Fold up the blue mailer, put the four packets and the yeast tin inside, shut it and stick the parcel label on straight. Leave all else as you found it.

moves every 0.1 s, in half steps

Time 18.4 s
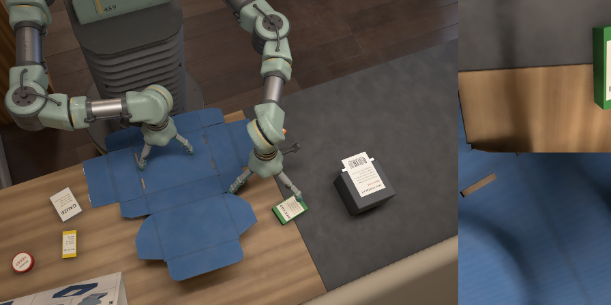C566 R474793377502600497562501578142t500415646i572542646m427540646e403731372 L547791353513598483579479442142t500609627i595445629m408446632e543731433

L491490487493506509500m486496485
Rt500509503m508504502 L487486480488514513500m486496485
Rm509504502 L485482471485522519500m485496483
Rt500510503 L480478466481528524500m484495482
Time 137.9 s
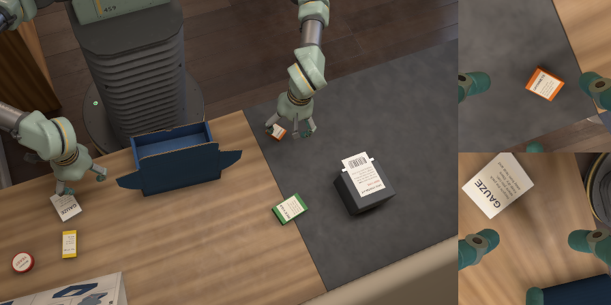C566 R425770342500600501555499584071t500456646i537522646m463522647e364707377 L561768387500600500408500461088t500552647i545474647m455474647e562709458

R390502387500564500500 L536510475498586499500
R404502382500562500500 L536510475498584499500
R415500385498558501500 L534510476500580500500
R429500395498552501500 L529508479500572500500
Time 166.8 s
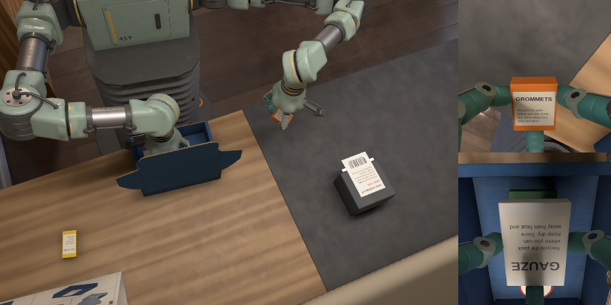C566 R478779364499600501524499597055t500463646i533519646m473516645e409707357 L556769394500600500492500400041t500528646i525485646m475486646e594717453

R502570504
R498546502
R498528502498500500500i490489497 L498496502
hold
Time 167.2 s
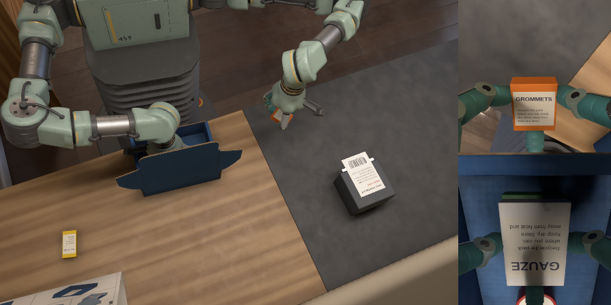C566 R478787364500600501524499597055t500463647i533519646m473516645e410713355 L556768394500600500492500400041t500528646i525485646m475486646e594717453

Rt500509498i491489497m502499500
hold
hold
Li484512492m517509492
Ri492490497m501499499
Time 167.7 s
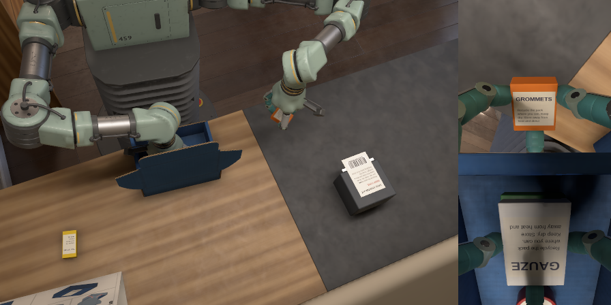C566 R478787364500600500524500597055t500463647i533519646m473516645e410714355 L556768394500600500493500400041t500528646i525485646m476486646e594717453

Rt500508498
Ri492491498m500499500 L498498500
Rm501499500
Rt500511497i489489496m503498499
hold
Rt500509498i491489497
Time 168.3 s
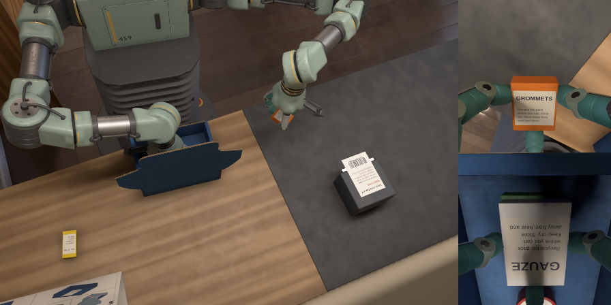C566 R478787364500600500524500597056t500463646i533520646m473516645e410714355 L556769394500600500493500400041t500529646i525486646m476486645e594717453

Rm502499500
hold
Rt500505499i495495499m501499500
Rt500501500i499500500m500500499
Rt500499500i501501500m499501500
Rt500497500i502501500m497501500
Rt500496500i503501500m496502500
Rt500492500i507503500m490505501 Li483511492m515509493
Rt500492500i508504500m489506501
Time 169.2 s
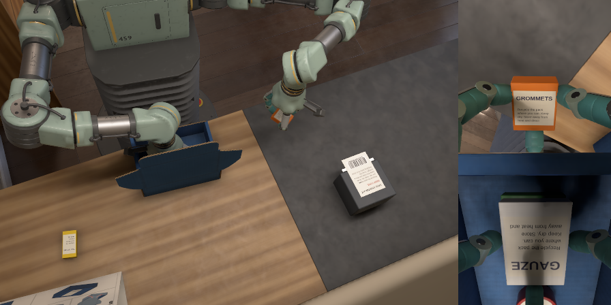C566 R478787364500600500524500597065t500458647i537522647m468518645e410714355 L556769394500600500493500400041t500529646i525486646m476486645e594717453

Ri505502500m491505501
R498498502
Rm497502500
R498496502 L482496496500494500500
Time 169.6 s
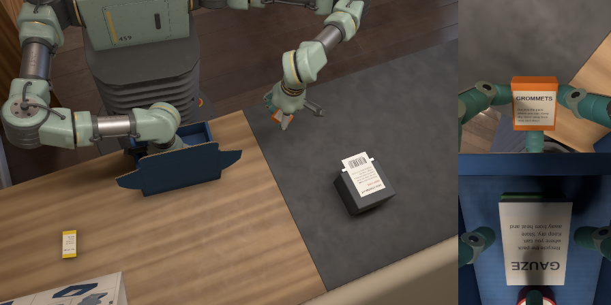C566 R478787364500600500524500597079t500452647i542524647m459523646e410714355 L556769394500600500493500400041t500529646i525486646m476486645e594717453

R498492502 L458496485500484500500
R498478502 L425496473500470500500
R498454502 L398494459500458500500e467484403
R496424502 L379494453500450500500
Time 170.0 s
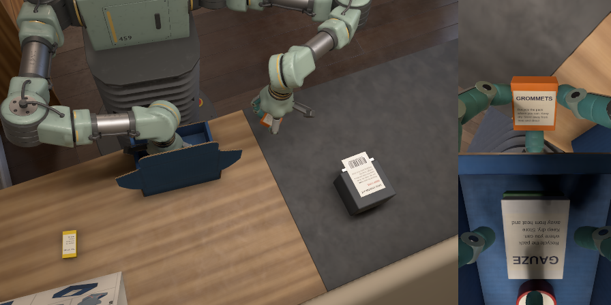C566 R478785364500600500524500597080t500452647i542524647m459524646e410713355 L549768390500600500504500400041t500529646i525486646m476486645e592716445

R496398502 L369494448498446500500
R476398497500490500500 L367494450500444500500
R437422488500472500500 L365494447500442500500
R398452478500456500500 L365494447500442500500
